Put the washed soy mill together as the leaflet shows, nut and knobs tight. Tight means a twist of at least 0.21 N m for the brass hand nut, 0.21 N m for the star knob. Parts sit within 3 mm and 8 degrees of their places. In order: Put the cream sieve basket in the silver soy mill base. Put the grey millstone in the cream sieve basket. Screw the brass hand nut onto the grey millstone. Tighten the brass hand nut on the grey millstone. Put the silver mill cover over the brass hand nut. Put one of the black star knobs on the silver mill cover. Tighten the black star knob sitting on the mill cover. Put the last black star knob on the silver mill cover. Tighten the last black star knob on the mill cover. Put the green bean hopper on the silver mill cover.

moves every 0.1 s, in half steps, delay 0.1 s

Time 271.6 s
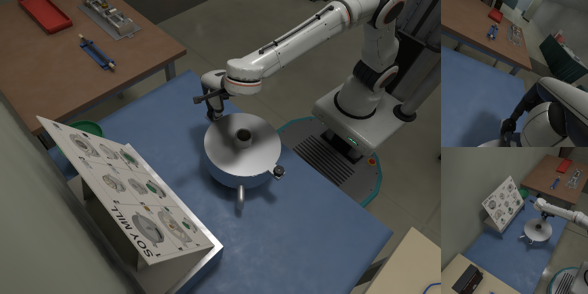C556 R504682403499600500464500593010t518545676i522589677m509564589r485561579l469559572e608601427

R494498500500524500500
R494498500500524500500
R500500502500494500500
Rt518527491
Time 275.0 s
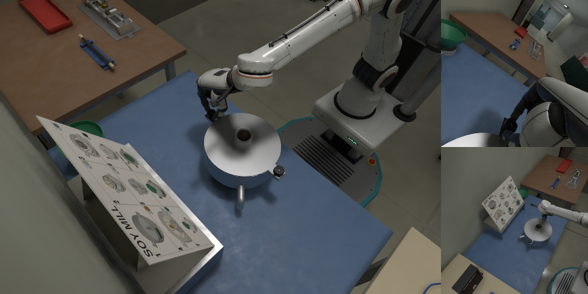C556 R503683403500600500430500572011t523544675i522591677m509562597r486557587l470557578e617595434

R502498502500464502500t498497500i500501500m500500496r500501496l500501497
R502498502498466502500m500501498r500502498l500501498
R502496500498472502500t499499501i500500501m499501502r500501501l501500501
R500496502500480502500t500499501i500500501m499500504r500500503l501499503
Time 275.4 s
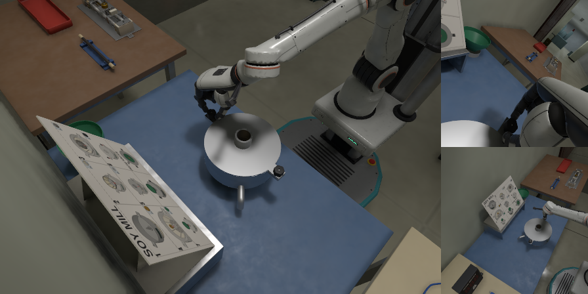C556 R503682403500600501416500554014t522541675i522593677m510562593r486558583l469558575e621592437

R500498502500488502500t500496501i499503501m499501507r499500507l500499506
Rm500501506
Rm500501506r500501505l500500504
Rt500497501m500500503r500500503l500500502
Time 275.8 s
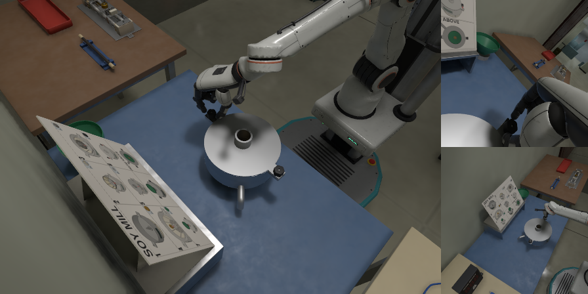C556 R503682403499600501410499544019t521539676i521596678m509563600r485559589l469557581e624592439

R502498500m500500503l500499502
Rt500497501m500500503r500499502
Rl501499501
R502498502t500498500m500500502r500499501l501499501
R502498502498500500500
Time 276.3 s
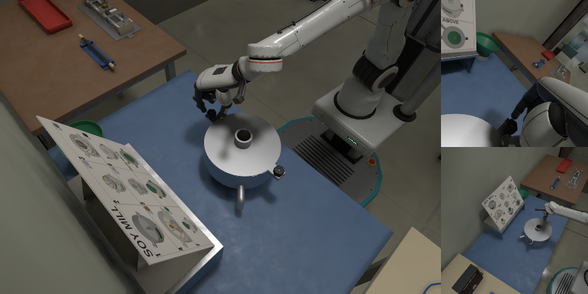C556 R503682403499600500411499545021t521537677i521596678m509562605r486558593l469556584e624591439

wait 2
Rt500501500
hold
Rt500503500i500498500
Rt500508500i500492500
R500498502500502500500t500513500i501487500
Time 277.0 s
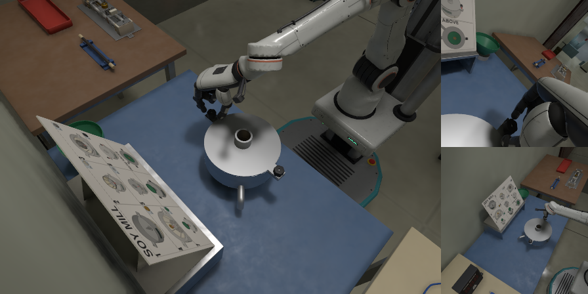C556 R503682403499600500411499545021t521536677i521596678m509562605r486557594l470555584e624591439

Rt501506499i501494499
R502498500500504500500t501514496i502487496m500500496r500500497l501501497
R502498500500506500500t503524491i504478491r500500496l501501496
R502498500500506500500t503528490i504473490m500500495r500500496
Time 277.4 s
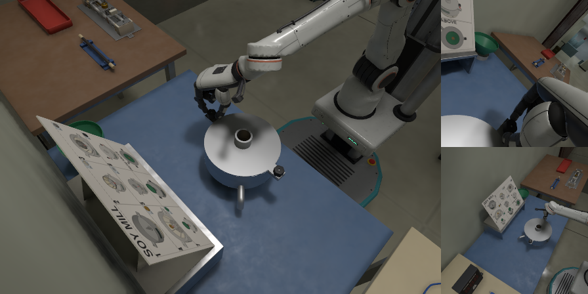C556 R503682403499600500411500546012t521542677i522590678m509562605r486557593l470555584e623592439

R502496500500510500500t503529491i504472490m500500495r500500496l501501496
R502496500500518500500t504529491r500500496
R502496500500522500500m500500496r500501496l501501497
R502496500500524500500t505524492i504476492m500500496r500501496l500501497
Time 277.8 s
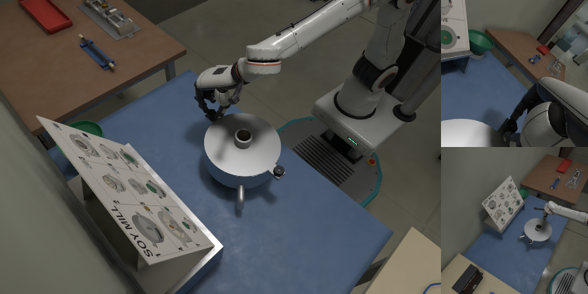C556 R503682403499600500416500554011t519544676i522589678m509563598r486557587l470557579e622592438

R502496502500526500500t505516495i502483495m500500496r500501496l500501497
R500496500502526498500t506513497i502487497m500500496r500501496l500501497
R500496500502524498500t506515496i502486496m500500496r500501496l500501497
R502498500500524500500t507519495i503483495m500500496
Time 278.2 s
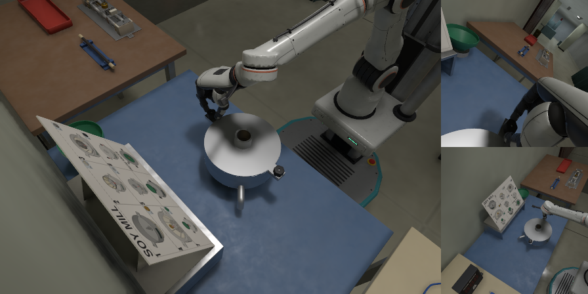C556 R503682403499600500427500569011t518543676i522589678m509563594r486558583l470558575e618594435

R502498500500526500500t507521494i503480493m500501497r499502498l500501498
R502498500500526498500t507524493i503477492
R502498500500526498500t508527492i503474491r499502499
R502498500500526500500t510529491i504473490
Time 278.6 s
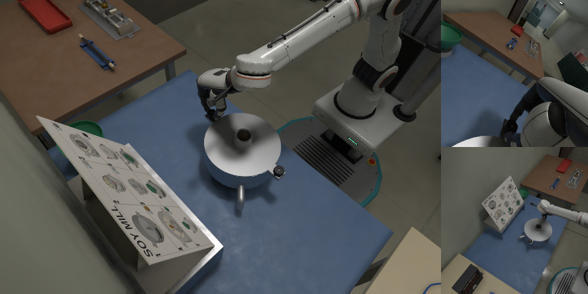C556 R503682403499600500441500581011t517544676i523589678m510564590r486560580l469559572e614597431

R502498500500520500500t511529491
R502498500500514498500t513529491
R502498500500494500500t514528491
hold
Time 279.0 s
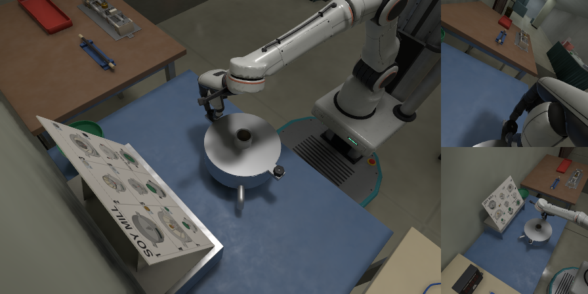C556 R503682403499600500453500588010t515545676i523588678m510564589r485561580l469560572e610599429

hold
R500498500t514529490
hold
R500498500500500500500t508515496i501486496
R500498500500496500500t499500500i500499500
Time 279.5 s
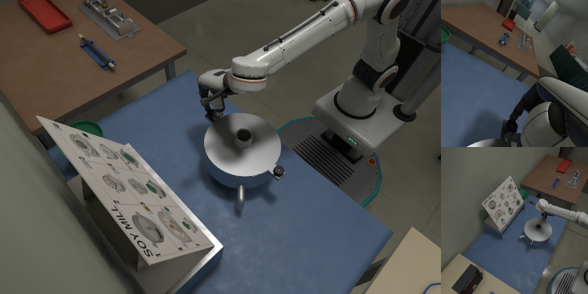C556 R503682403499600500448499586010t516544676i523589678m510564589r485561580l469560572e612598430

R502498500500496500500t500499500i500501500
Rt500498500i500501500
Rt501498500i500502500
Rt501498500i500502500
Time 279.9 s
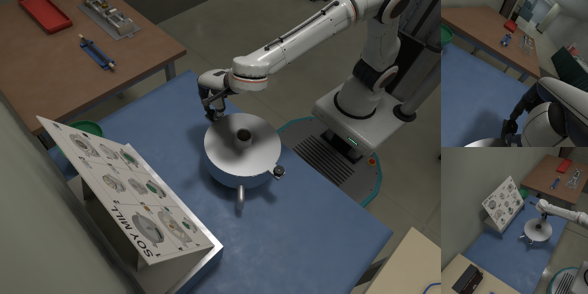C556 R503682403499600500447499585014t515542676i523591678m510564589r485561580l469560572e612598430

Rt503492500i500508499m500499506r500497504l501498504
Rt504490500i499510499m499499508r501495505l500498504
R500496502i499507500m499500508r500498508l501497508
R500490502t503496500i499503500m499500508r500499505l500499505
R502478502500504500500m500499507r500500504
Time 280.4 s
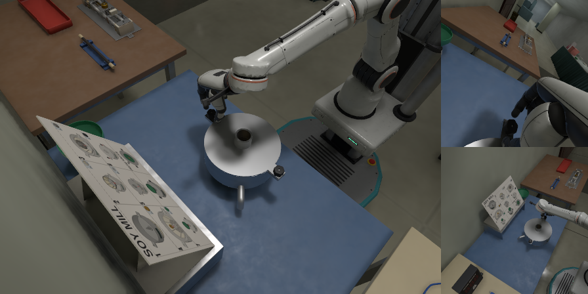C556 R503682403499600500447499585028t519532676i522601678m509563597r486557585l469557577e612598430

R502464502500506500500i499500500m500500503r500500503l500500502
R502456502500504500500m500500503r500500503l501500502
R500456500m500500503r500500503l501500502
R502466500m500500503r500500503l501500502
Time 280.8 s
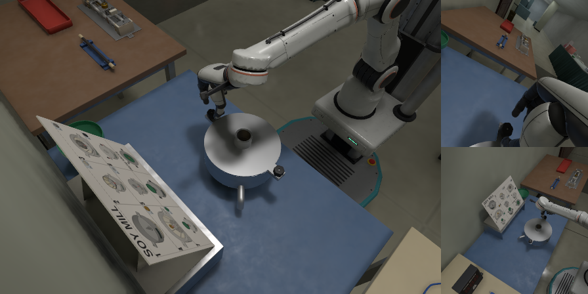C556 R503675403499600500449499586029t521531676i522602678m509562602r486557590l469556581e612598430

R502480500r500500503l500500502
hold
R500496502l501499501
Rl501499501
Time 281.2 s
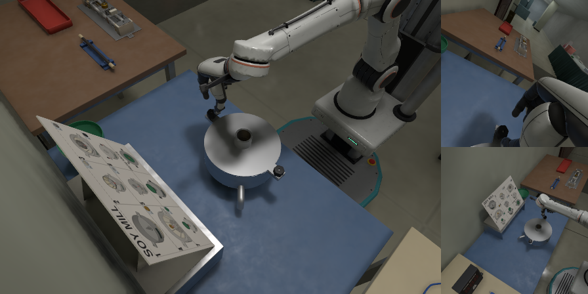C556 R503671403499600500449499586029t521531676i521602678m509562605r486557594l469556584e613598430

hold
Ri500500501
Rt500492502i501509502m499501507
Rt500477503i504524503m498513541
Rt501465501i509537500m497551567
Rt501464498i510534497m498582560
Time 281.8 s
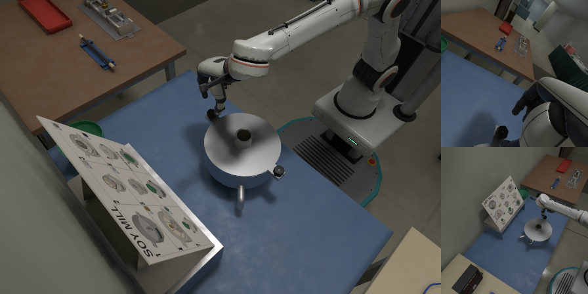C556 R503670403499600500449499586055t521516679i524620681m507566632r486557594l470555584e613598430

Rt501476497m502573530
Rt500487497i504509497m503535504
Rm503512499
hold
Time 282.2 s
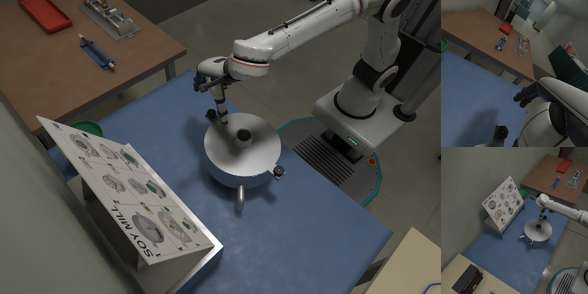C556 R503670403499600500449499586136t522486676i533647678m508645678r486557594l470555584e613598430

Rt500505501i500496501m500497500
R490500499502494502500t500511501i500489501m500489500
R474500498504486502500t500516501i500484501m500487500
R456502497506478504500t500513500i500488500m500487500
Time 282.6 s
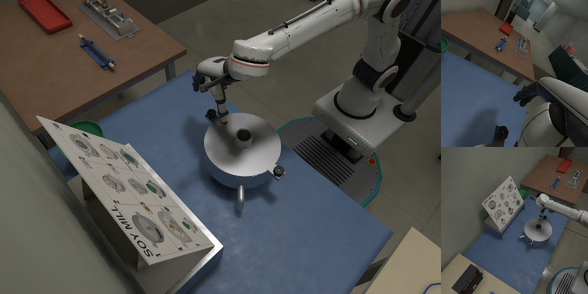C556 R502670403498600501448499585131t522490676i533643678m509642678r486557594l470555584e612598430

R442502496508470507500t500512500i500489500m500487500
R434502496509466509500t500513500i500488500m500488500
R432502496509466511500t500514500i500488500m500488500
R432502496507464512500t500512500i500488500m500488500
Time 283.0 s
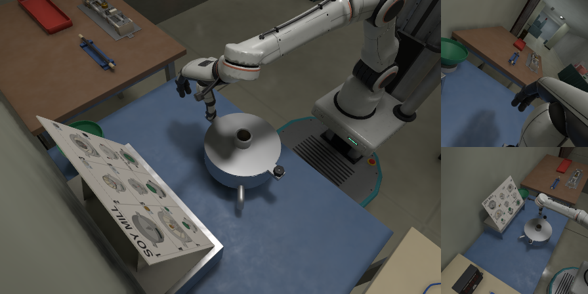C556 R488672402494600507430491570092t522510677i533623678m509624678r486557594l470555584e607601429

R430502493505464514500t500510500i500488500m500488500
R432502496505464514500t500510500i500488500m500488500
R432502496505464514500t500509500i500488500m500488500
R432502496503464516500t500509500i500488500m500488500
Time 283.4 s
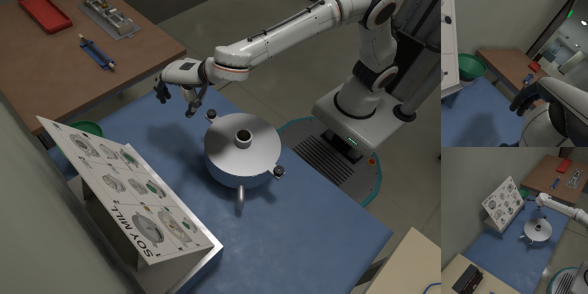C556 R474672400486599509416483551067t522522677i533610678m509610678r486557594l470555584e605602429

R432502498503464516500t500509500i500489500m500489500
R432502498503464516500t500509500i500495500m500495500
R432504498501464516500t500503500i500499500m500501500
R432502500499464516500t500504499i500496499m500497499r500500499l500500499
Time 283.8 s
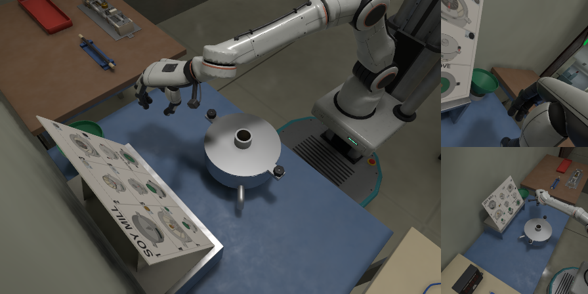C556 R458673399475596508407473526042t522533677i533597678m509597678r486557594l470555584e600605431

R432502500499466516500t499500500i500499500m500499500r500501500l500500501
R432502500499466516500t500502500i500499500m500499500l500500501
R434502498497466516500t501510498i500496499m500497499r500501498l500500498
R444500500495470514500t500503500i500499500m500499500r500499500l501500500
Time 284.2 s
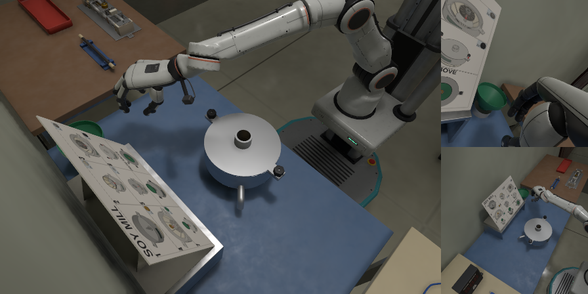C556 R442675398465594501406465501039t521535676i533595678m509596677r486557594l470555585e593609434

R454498503495476512500t500504500i500498500m500498500r500500499l501500499
R462496504497482512500t499496501i500502501m500501501r500500501l500500501
R468496502497484510500
R474500502497486508500r500500501
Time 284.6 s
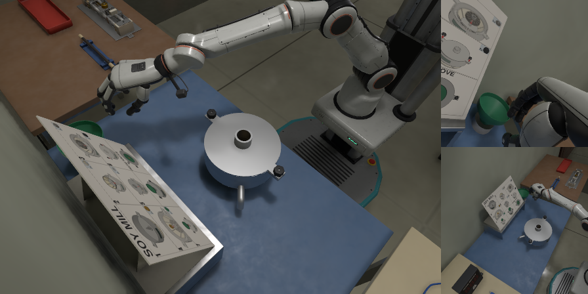C556 R431675397459591493411458484032t522540676i534594678m509595677r486557593l470555584e586615437

R476500500495488508500i500501500
R476500498496486506500
R474502500498486506500
R476506498497484508500
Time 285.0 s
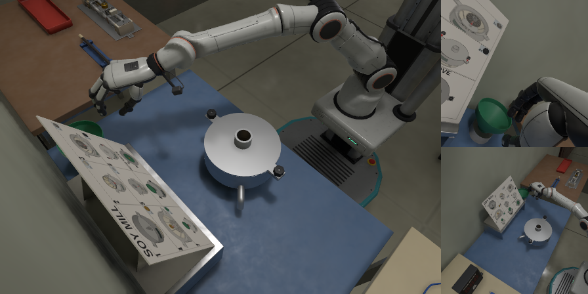C556 R425676396456589488414455475036t521538676i534595678m509595678r486557594l469555584e581621439

R476510496495484508500
R474516494495482508500
R474524492495480508500
R480524493493482508500
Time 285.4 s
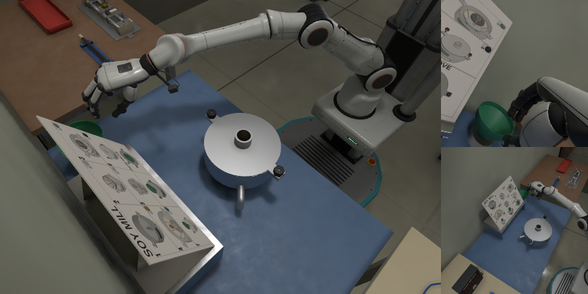C556 R420679395454587481420451465036t521538676i534595678m509595678r486557594l469555584e575628441

R488518495494486506500
R494508496496492504500
hold
R502496500
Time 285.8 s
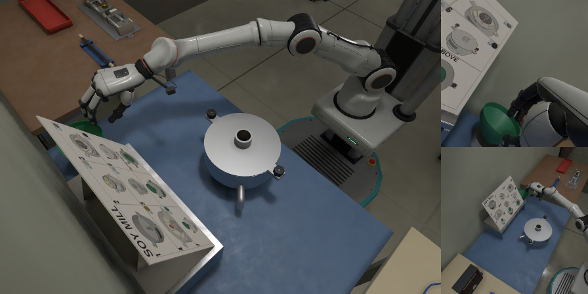C556 R416683394454585474426447459036t521538676i534595678m509595678r486557594l469555584e570636442

hold
hold
hold
R500512498
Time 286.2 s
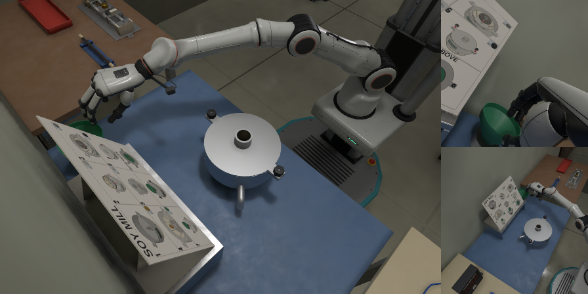C556 R416683394453585474426447459036t521538676i534595678m509595678r486557594l469555584e570636443

R496528496
R492542493
R493544491
R492542493
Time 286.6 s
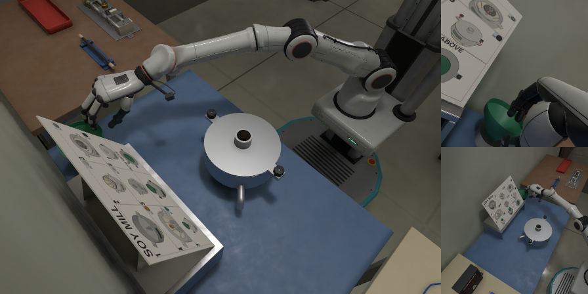C556 R415690393454585474426447459036t521538676i534595678m509595678r486557594l469555584e569640442

R494538494
R494530496
R496520496
R500510498
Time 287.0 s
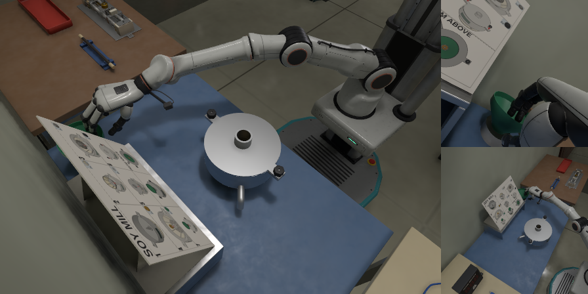C556 R413698391454585474426447459036t521538676i534595678m509595678r486557594l469555584e566646441

hold
hold
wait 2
Rt500504500i500495500m500495500
hold
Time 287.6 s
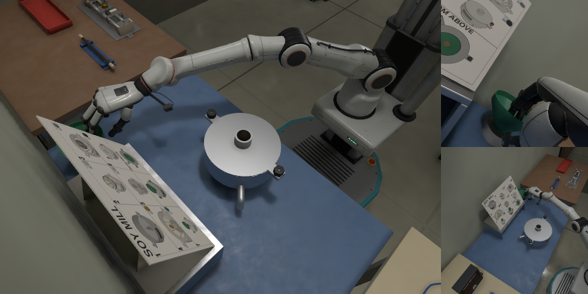C556 R413699391453585474426447459036t521538676i534595678m509595678r486557594l469555584e566647441

Rt500504500i500495500m500495500
Rt500503500i500495500m500495500
Rt500503500i500495500m500495500
Rt500503500i500495500m500495500
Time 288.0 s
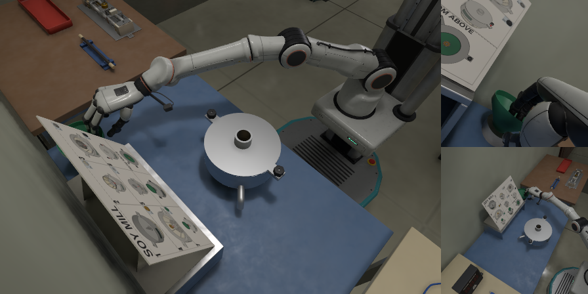C556 R413699391453585474426447459024t521543676i534588678m509588678r486557594l469555584e566647441

Rt500503500i500494500m500495500
Rt500504500i500495500m500495500
Ri500494500m500495500
Rt500504500i500494500m500495500
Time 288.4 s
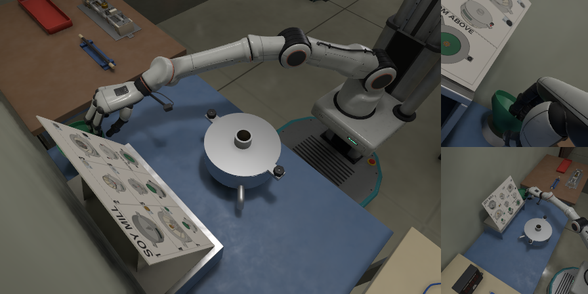C556 R413699391453585474426447459013t522547676i534581678m509582678r486557594l469555584e566647441

Rt500504500i500494500m500495500
Ri500494500m500495500
Rt500504500m500495500
Rt499504500
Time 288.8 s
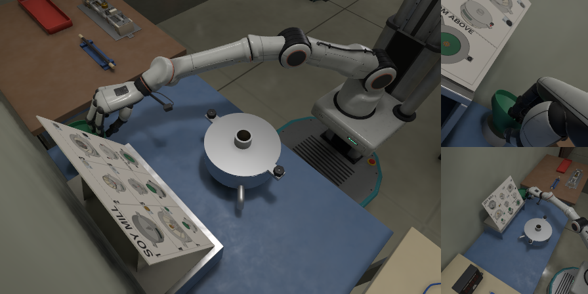C556 R413699391453585474426447459003t522551676i534575679m509576678r486557594l469555584e566647441

Rt500504499i499496499m500498499
Rt501513496i498492497m499494497r500500497l501501497
Rt502522492i497488495m499490494r500500496l501501496
Rt503525490i497487494m499489493r500500496
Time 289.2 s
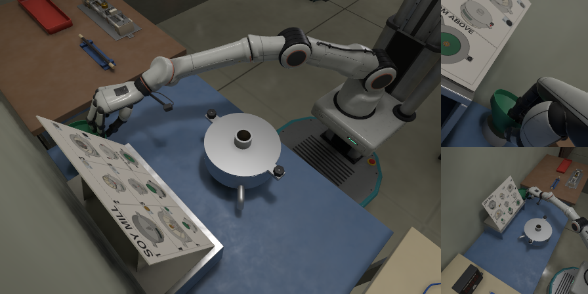C556 R413699391453585474426447459000t521552676i534572678m509574678r486557592l470556583e566647441

Rt503526490i497487495m499488493r500500496l501501496
R502488500m499488494r500500496
R502470500t503525491r500500496l501501497
R504450502r500501496l500501497
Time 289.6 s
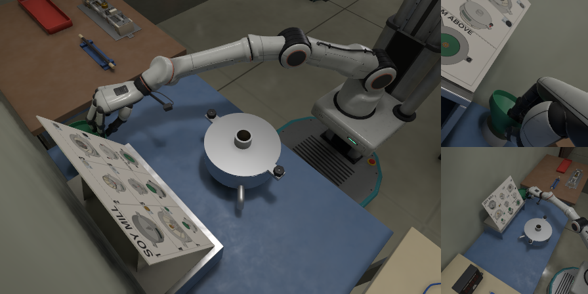C556 R413698391454585474426447459000t521553676i534571678m509574677r486557587l470557578e566647441

R508438503502498500500
R510444505r499501496l500501497
R510458505500498500500
R508474503r499501497l500501497
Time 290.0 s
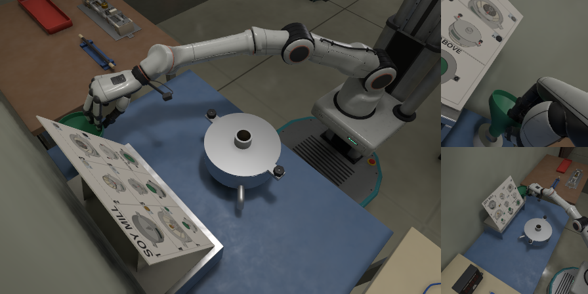C556 R414687392454585474426447458000t521553676i534571678m509574678r486558583l470558575e567643442

hold
Rt504526490r500502498
hold
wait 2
R510476505500498500500
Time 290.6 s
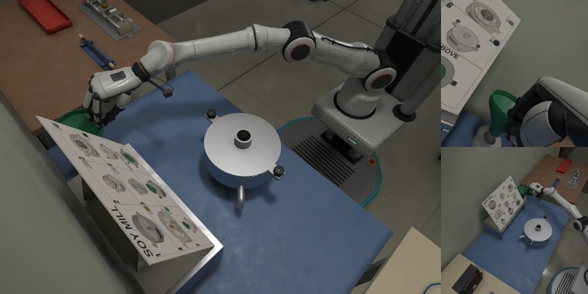C556 R414685392454585474427447458000t521553676i534571678m509574678r486560580l469559572e568642442

R519452509500494500500
R535424518502490500500
R546412525502486498500
R556404528502484496500
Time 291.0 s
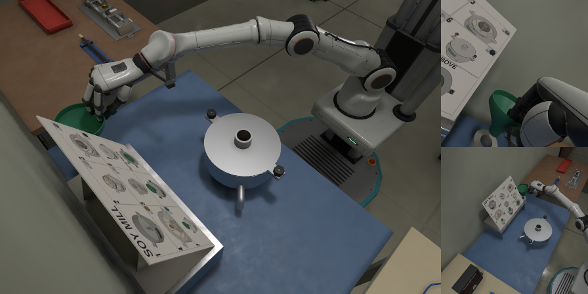C556 R418677394455585472428447454000t521553676i534571678m509574678r486560580l469559572e570635444

R562410526502484494500
R575418521502482494500
R585430514502482496500
R598446506502482496500
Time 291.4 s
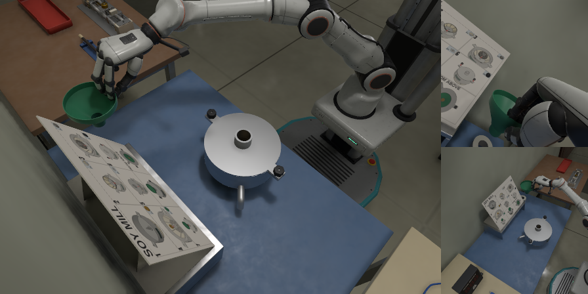C556 R431658399460586469433449445000t521553676i534571678m509574678r486560580l469559572e579622448

R606462497502480494500
R609480489504482494500
R611490485504482494500
R609496483502482494500
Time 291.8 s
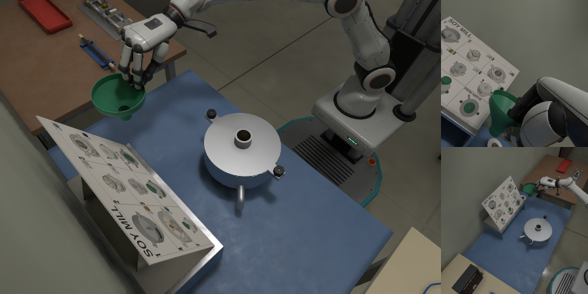C556 R456649399465587466441451436000t521553676i534571678m509574678r486560580l469559572e599602451

R611500483504482494500
R611500483505482492500
R609498483503482492500
R609498483502482494500
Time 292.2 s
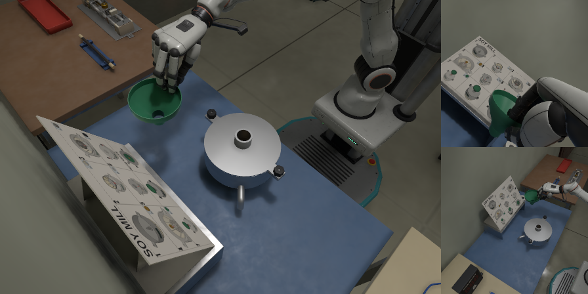C556 R476649397470589465447454429000t521553676i534571678m509574678r486560580l469559572e611595451

R611498481504482494500t505526490r499501499
R611498481504482494500
R611500483504482494500
R611500483504482494500
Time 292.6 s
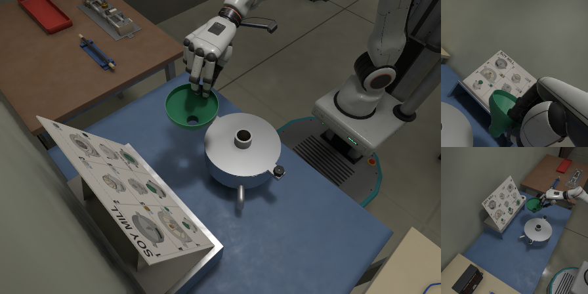C556 R500649393475590464455456422000t522553676i535571678m509574678r485561580l469559572e628589451

R609498483504482496500
R599498484502484496500
R587500488502486494500
R563500490502490494500
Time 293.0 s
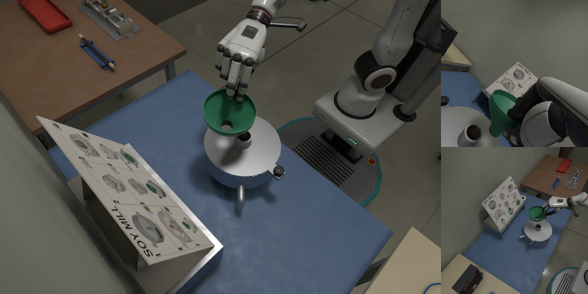C556 R523649390479591464464459416000t522553676i535571678m509574678r485561580l469559572e644587452

R539500492502492496500
R518500497
hold
hold
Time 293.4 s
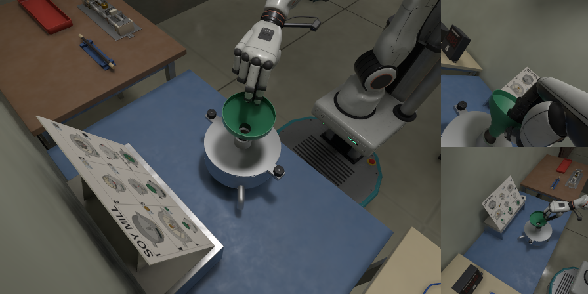C556 R533650389483592464468461414000t522553676i535571678m509574678r485561580l469559572e651587452

hold
hold
R494500502503500492500
R488504501507500486500
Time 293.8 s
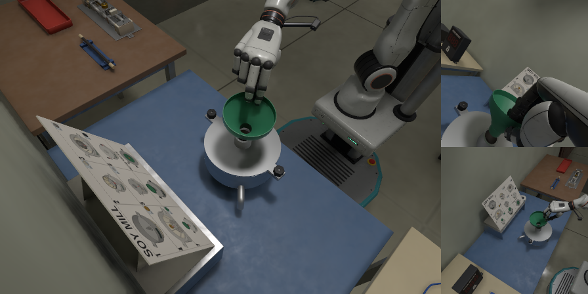C556 R533650389484592465468461414000t522553676i535571678m509574678r485561580l469559572e649587452

R484508499507500486500
R486510499507500488500
R494512502
R500516502498500498500
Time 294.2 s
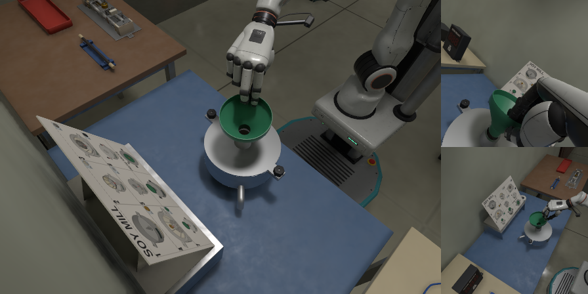C556 R530651389493595469464469412000t522553676i535571678m509574678r485561580l469559572e643587452

R504518504494500502500t506527490
R504518506492502505500
R507518510488502505500
R509520515486500505500
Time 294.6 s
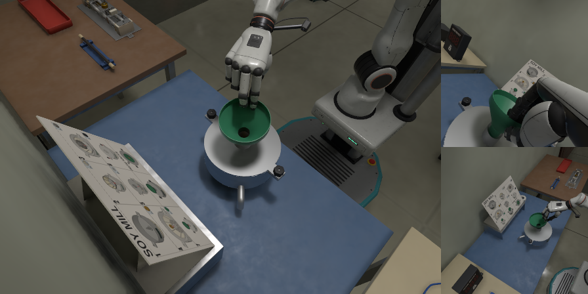C556 R530655390492594467464466413000t522553676i535571678m509574678r485561580l469559572e643587452

R507522514486500505500
R505522514488500505500
R505520512490500505500
R503518510492502503500
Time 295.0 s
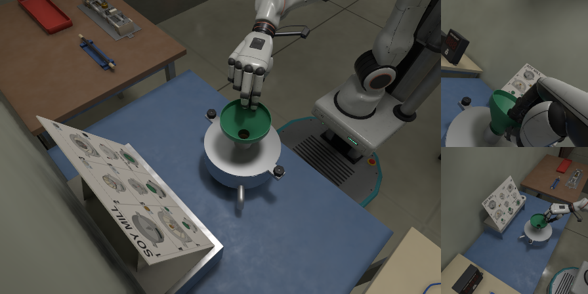C556 R531660392488589456466455418000t522553676i535571678m509574678r485561580l469559572e644587452

R504510504494502502500
R502504502498500500500
hold
hold
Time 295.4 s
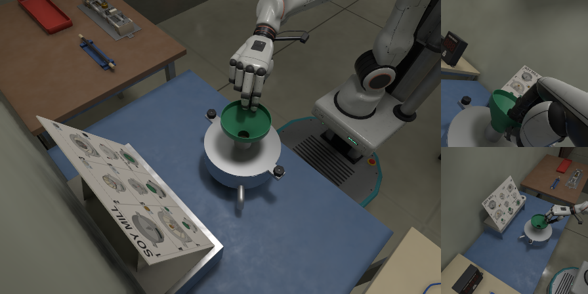C556 R532662393486587453466451420000t522553676i535571678m509574678r485561580l469559572e644587452

Rt504520493i497491497m499491496
Rt501507498i499497499m500497499
Rt500499500i500501500m500501500
Rt500499500i500503500m500501500
Rt500499500m500502500
